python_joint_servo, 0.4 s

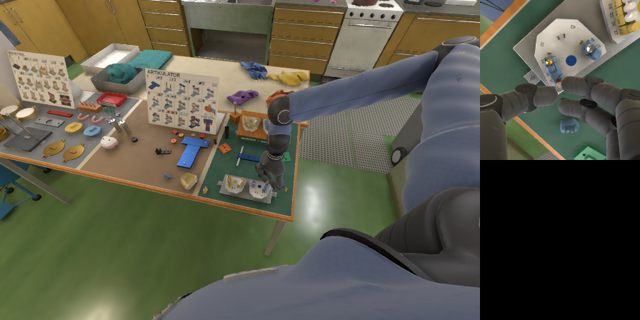R joints 87 58 -113 131 -71 -17 145, 505 -303 54, 0 1 -100, 97 26 0, 2, tips 0 -14 159, 15 11 161, -15 9 160. Torso joints 795. Base. Head -20 52. Camera 126 -33 784, 58 -21 -79, -34 -94 0
arm.servo_j([1.523, 1.013, -1.966, 2.285, -1.240, -0.300, 2.535])
arm.gripper.move(0.002)
arm.move_thumb(0.000, -0.014, 0.159)
arm.move_index(0.015, 0.011, 0.161)
arm.move_middle(-0.015, 0.009, 0.160)
torso.move(0.795)
base.move(0.000, 0.000, 0.000)
head.move(-0.349, 0.907)

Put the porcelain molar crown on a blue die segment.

arm.servo_j([1.506, 1.011, -1.969, 2.276, -1.229, -0.314, 2.517])
arm.gripper.move(0.000)
arm.move_thumb(0.000, -0.014, 0.158)
arm.move_index(0.015, 0.009, 0.160)
